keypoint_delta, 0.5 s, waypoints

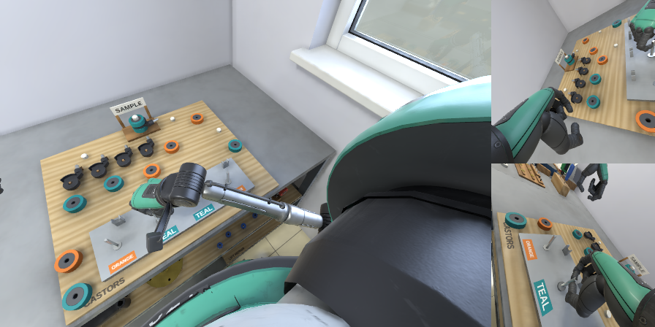R -209 493 184, -9 100 2, -97 -9 24, 0, tips 18 36 106, 20 54 107, 6 45 63, -10 42 56, -22 42 51. L -515 400 155, 1 100 -1, -26 0 -97, 12, tips 17 -28 107, 17 -66 108, 7 -44 74, -10 -40 66, -22 -39 59. Base. Camera 555, 4 81 58, 100 -5 0

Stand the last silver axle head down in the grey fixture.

R500505500500500501500500501t500503498i500496498m500500500r500499501l501499501 L500500500501500505499499496t500501500i501500500m500500500r500500500l500500500 B500500500
